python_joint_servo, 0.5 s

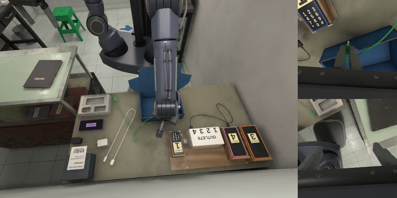R joints 62 -26 42 100 -1 92 -22, 281 -298 441, 0 0 -100, 0 -100 0, 110. L joints -18 47 -38 96 5 51 -22, 452 270 110, -19 2 -98, -16 -99 1, 8. Torso joints 572. Base. Camera 700 273 742, -47 -15 -87, -25 97 -4
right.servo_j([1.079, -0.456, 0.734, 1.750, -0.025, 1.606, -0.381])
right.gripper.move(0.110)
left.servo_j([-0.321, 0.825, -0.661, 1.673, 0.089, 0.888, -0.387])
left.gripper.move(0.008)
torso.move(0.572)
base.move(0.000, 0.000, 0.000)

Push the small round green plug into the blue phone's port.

right.servo_j([1.079, -0.456, 0.733, 1.750, -0.025, 1.606, -0.382])
left.servo_j([-0.132, 0.931, -0.684, 1.579, 0.266, 0.856, -0.186])
left.gripper.move(0.000)
